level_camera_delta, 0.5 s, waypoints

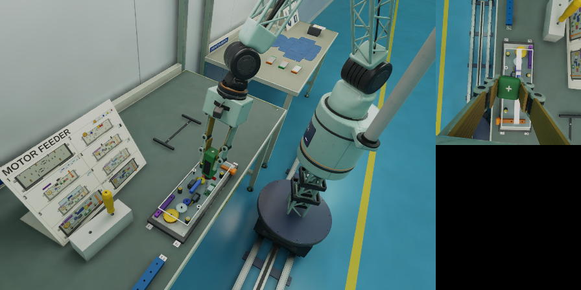R 64 652 627, -13 97 -19, -82 0 57, 41. Base. Camera 1705, 9 68 73, 99 -13 0

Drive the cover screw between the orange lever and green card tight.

R558504605502500498490 B500500500
